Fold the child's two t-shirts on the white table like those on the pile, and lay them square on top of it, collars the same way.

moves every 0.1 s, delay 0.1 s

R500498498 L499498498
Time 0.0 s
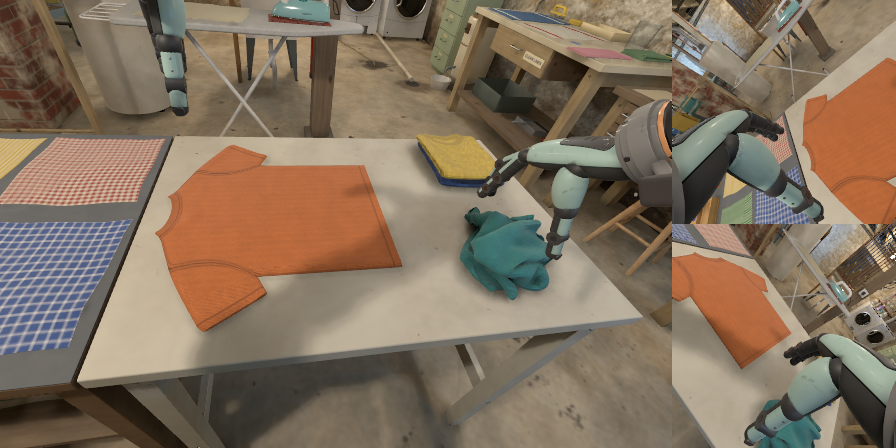C544 R559553310500600500462500593081t513490603i518589604m503590605e632543268 L469532323500600500538500407081t513510603i518411604m503410605e422510256 E478530

B502498494
B505493479
R500499500 L501499500 B509487462
B513482449
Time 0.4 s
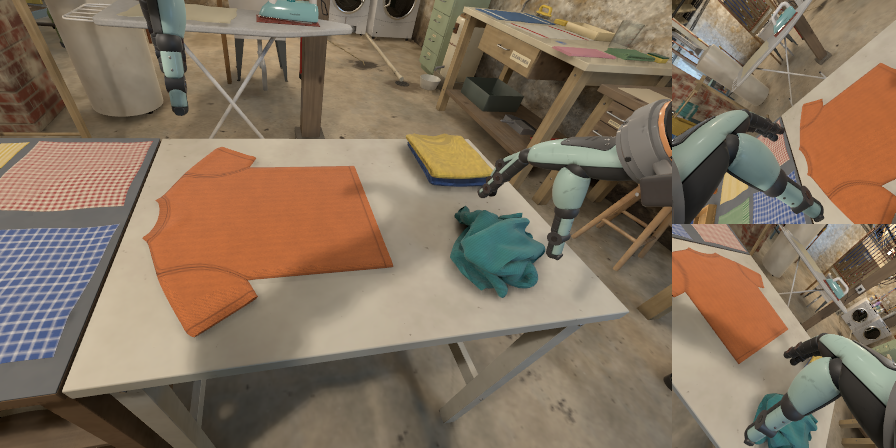C544 R560553310500600500462500593081t513490603i518589604m503590605e633543269 L469531323500600500538500407081t513510603i518411604m503410605e423510257 E478530

B514480445
B513482450
B509486462
B505493480
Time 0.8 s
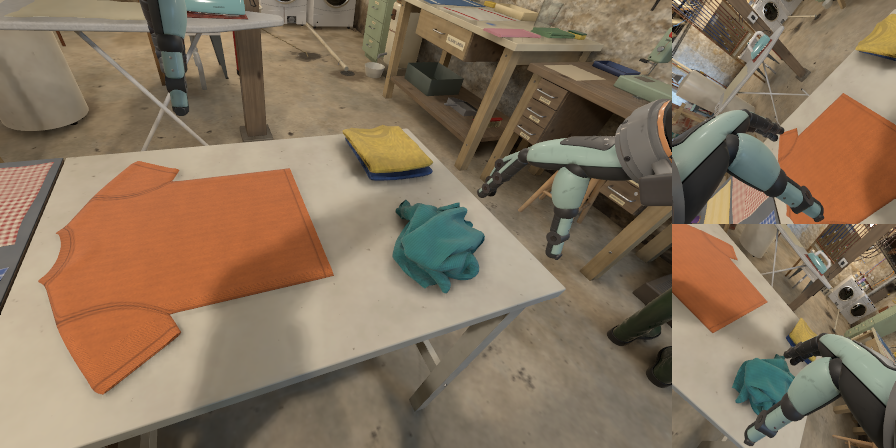C544 R559554309500600499462501593081t513490603i518589604m503590605e631543266 L469532322500600499538499407081t513510603i518411604m503410605e421510254 E478530

hold
hold
hold
R502500501 L502500501
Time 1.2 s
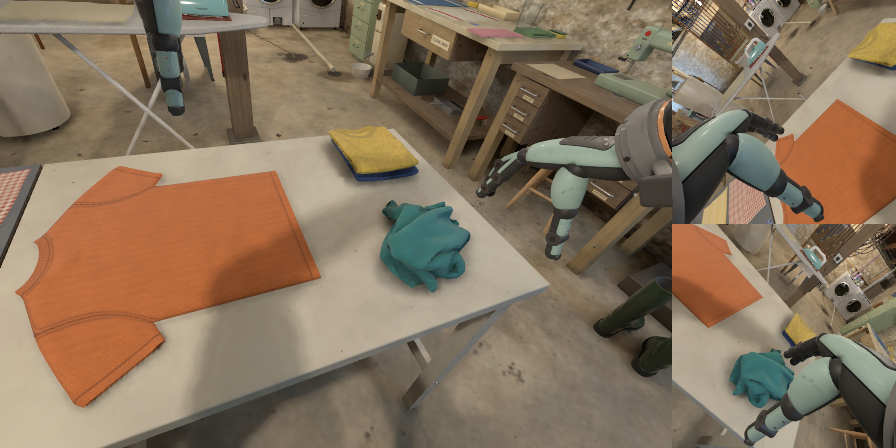C544 R559553310500600500462500593081t513490603i518589604m503590605e632543268 L469531322500600500538500407081t513510603i518411604m503410605e422510257 E478530

hold
hold
hold
hold
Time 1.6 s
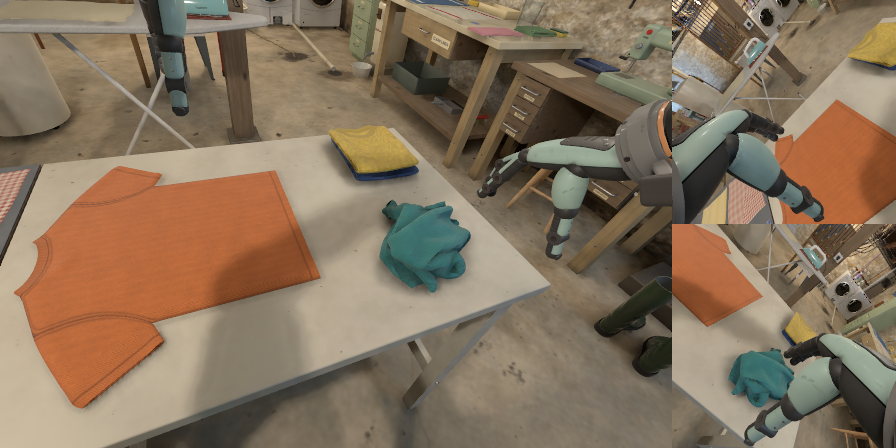C544 R559554310500600500462500593081t513490603i518589604m503590605e631543268 L469531322500600500538500407081t513510603i518411604m503410605e421510256 E478530

hold
hold
E512503
E536510
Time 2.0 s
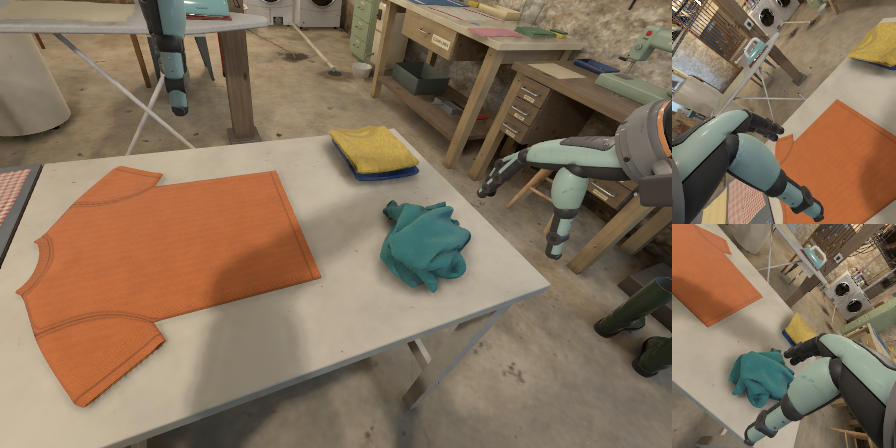C544 R560553309500600500463500593081t513490603i518589604m503590605e632543266 L470531323500600500537500407081t513510603i518411604m503410605e422510257 E478530

E561518
E573521
E562518
hold
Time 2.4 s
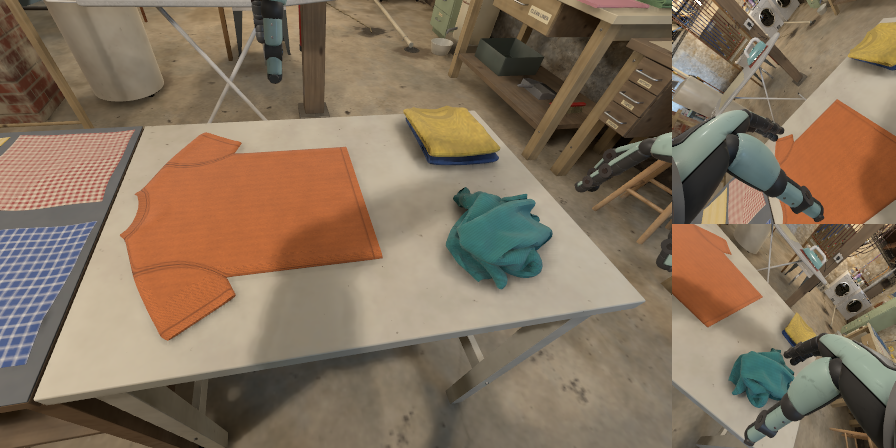C550 R580551293500600500489500599081t513490603i518589604m503590605e639541233 L497529329500600500511500401081t513510603i518411604m503410605e433508278 E494534

hold
hold
hold
hold
hold
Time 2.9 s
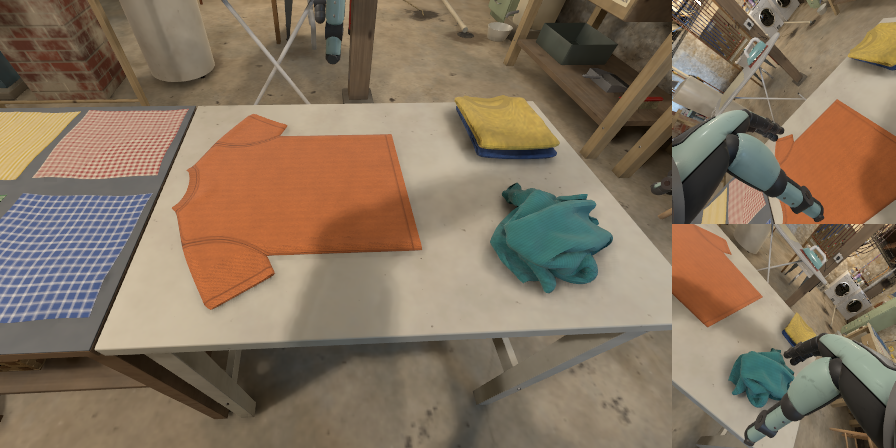C551 R584551289500600500494500600081t513490603i518589604m503590605e639540225 L503529330500600500506500400081t513510603i518411604m503410605e436508282 E497535

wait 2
Re500507508
Re500512513
Re499514516
Re499514516
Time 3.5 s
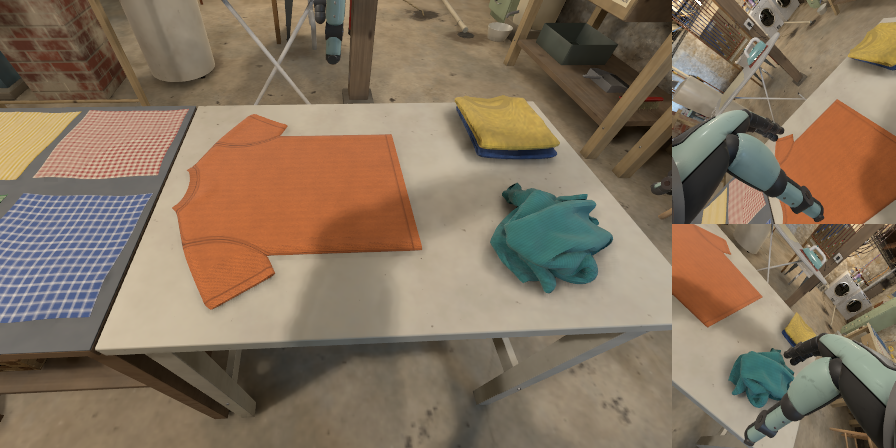C551 R584551289500600500494500600081t513490603i518589604m503590605e639545230 L503529330500600500506500400081t513510603i518411604m503410605e436508282 E497535

Re498514516 Le500502501
R498498499t500502501i500498501m500498500e497512516 L498498498t500498501i500502501m500502500
R490499505t500507501i500493501m500492500e497499515 L491505493t500493501i500507501m500508500
R480500513t500511501i500489501m500488500e496481515 L483511489t500489501i500511501m500512500
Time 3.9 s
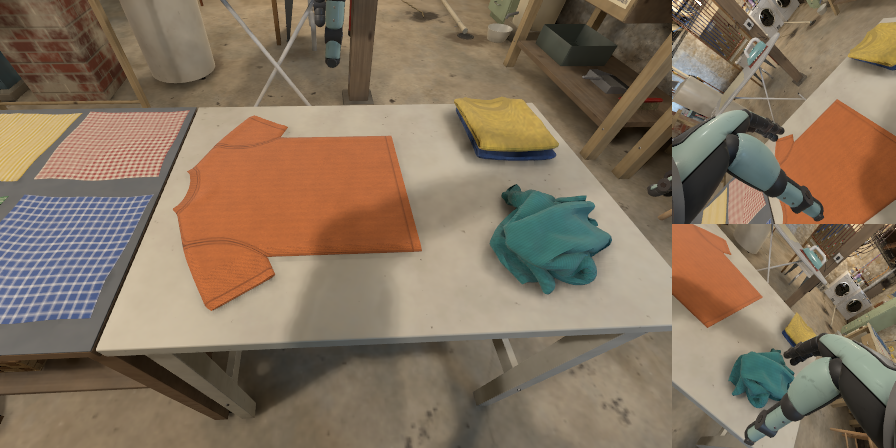C551 R582552290500600500494500600081t513492604i518586605m503587605e637549237 L501531329500600500506500400081t513508604i518414605m503413605e434509282 E497535

R474500518t500512500i500488500m500488500e495471513 L478515487t500487500i500512500m500512500
R473501518t500512500i500489500m500488500 L477516486t500488500i500511500m500512500
R476503516t500512500i500489500m500488500e492463505 L480515486t500488500i500511500m500512500
R481503514t500503500i500493500e492473508 L483513488t500493500i500511500m500511500
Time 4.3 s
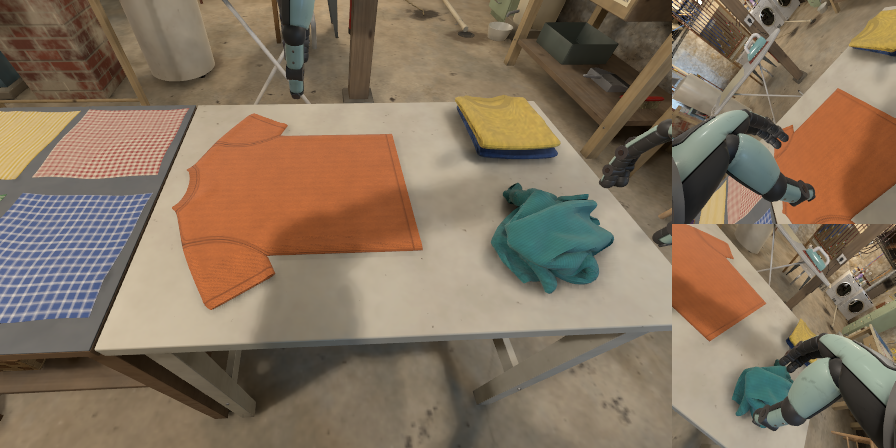C551 R572553298501600499495501600051t513507605i518571606m503571605e635533240 L493538323500600500506500400051t513492605i518429606m504429605e423511280 E497535

R483504514t500511499i500494499m500498499e492495524 L484514489t500494500i500504500m500505500
R479507516t500502500i500498500m500498500 L481518488t500496500i500504500m500504500
R473509519t500504500i500497500m500496500 L479521487t499500500i500501500m500501500
R471512519t501509499i500493500m500496500 L478525486t500492499i500508499m500504499
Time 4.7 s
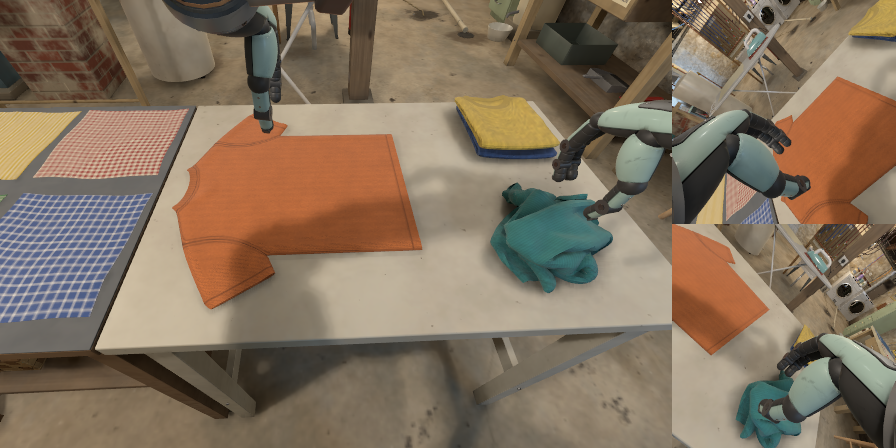C551 R563557305500600499494501600040t513513604i518566605m503566605e630535255 L485546318500600500506500400039t513487605i518436606m504436605e413515278 E497535

R472514518t502525494i500483496m500492498 L478525485t500499500i500501500m500501500
R475515516t500503500i500497500m500498500 L479526484t501492499i500505499m500503499
R477516515t499492502i500506501m500501501 L481527485t500501500i500497500m500499500
R479518515t499487503m500503501 L483528486
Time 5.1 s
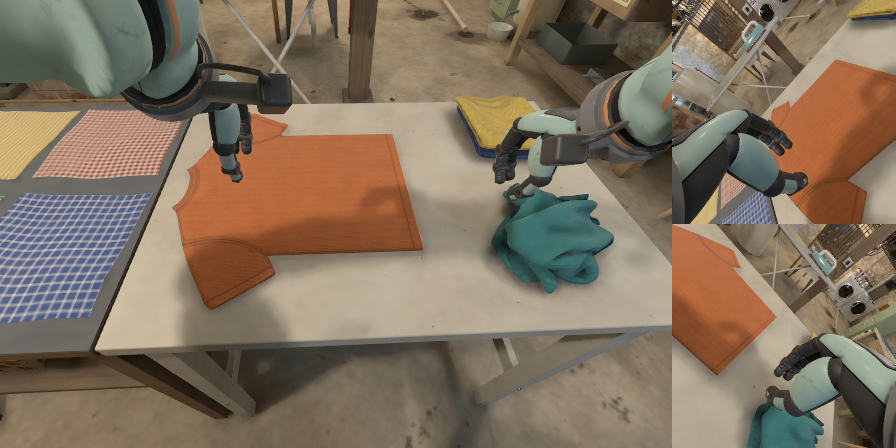C551 R552564313500600499494501600026t513522604i518559605m503562605e622542270 L476559312500600500506500400030t513482604i518440605m504438605e404521274 E497535

R480520514 L485528488
R482521512 L487529489
R484520510e485524515 L488529489500500500500
R486520508 L490528490
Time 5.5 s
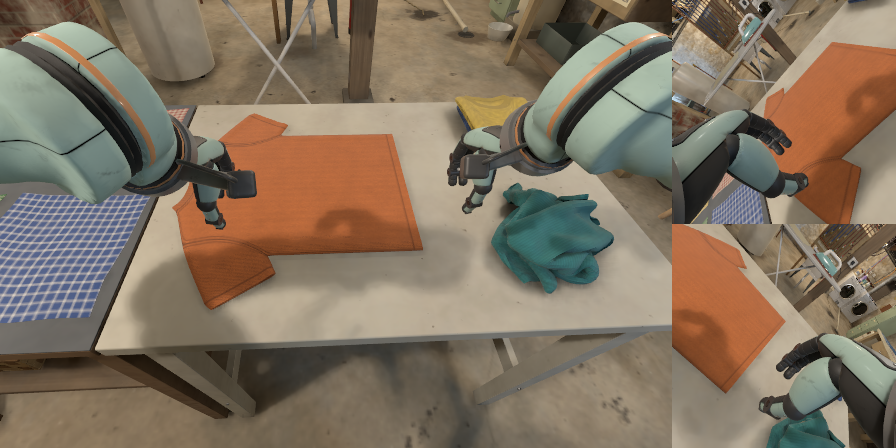C551 R544573319500600499494501600036t513515605i518564605m503564605e615550278 L470572307500600500506500400035t513484604i518437605m504437605e397528271 E497535

R487520507 L491528491
R489522507 L493527491
R491525506 L494527492e494523499
R492527504 L495527493
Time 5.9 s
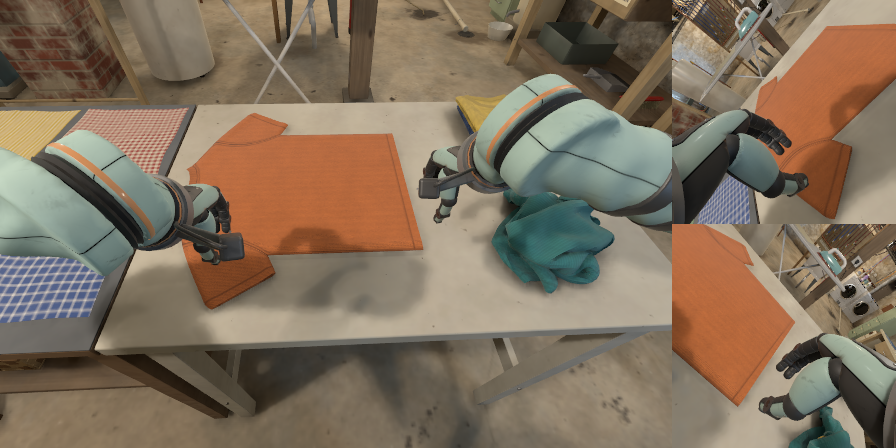C551 R539584323500600499494501600036t513515605i518564605m503564605e610559281 L467585304500600500506500400035t513484604i518436605m504436605e394536270 E497535

R493527503 L496526494
R494526502 L498525495
R496523501 L499522495
R498513500 L499512496
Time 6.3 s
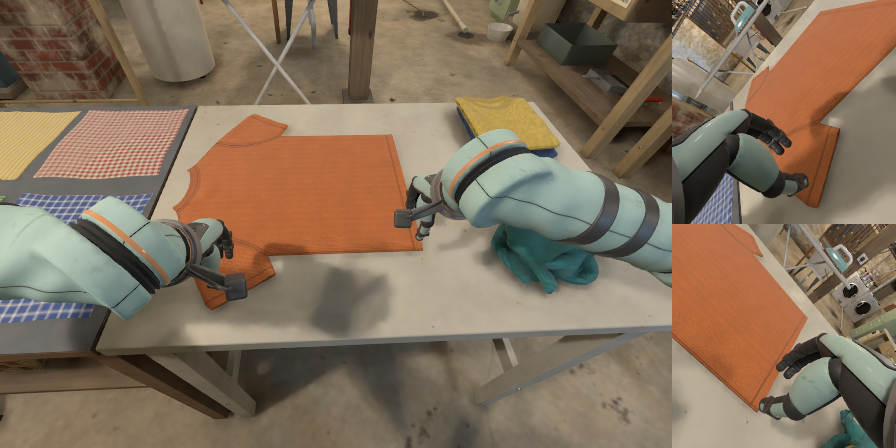C551 R536596324500600500494500600036t513515605i518564605m503564605e608568281 L465597302500600500506500400035t513484604i518436605m504436605e393544270 E497535

L500502498
R500499499
hold
L500499499
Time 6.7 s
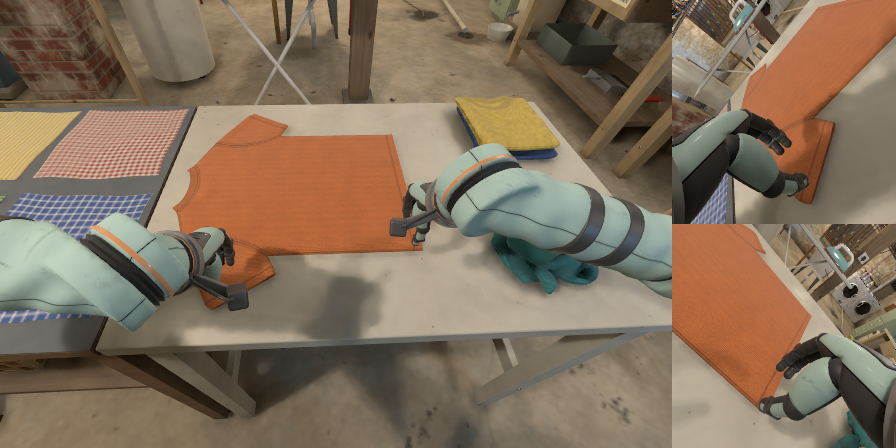C551 R536598325500600500494500600036t513515605i518564605m503564605e608569280 L465598302500600500506500400035t513484604i518436605m504436605e392545270 E497535

hold
R500497499
R500496498
hold
hold
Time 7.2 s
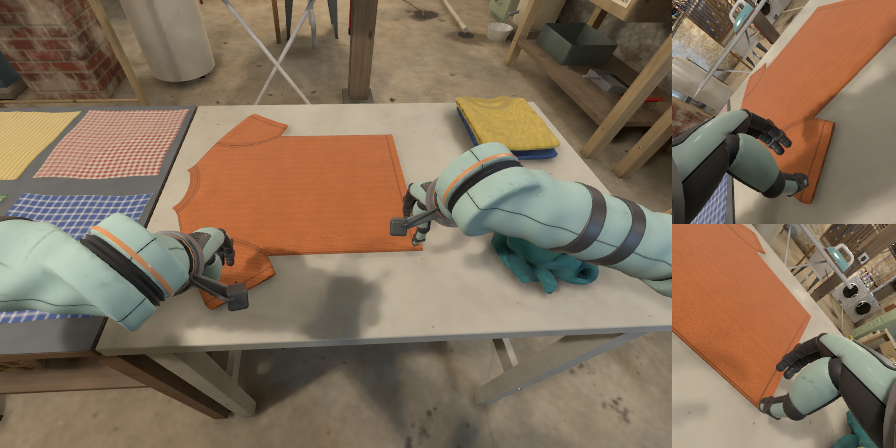C551 R536597324500600500494500600036t513515605i518564605m503564605e608569281 L465598302500600500506500400035t513484604i518436605m504436605e392545270 E497535

hold
R501502499e499507499 L500502499
R501505499 L500505499
R501507499 L500508499
R501508498 L500509498
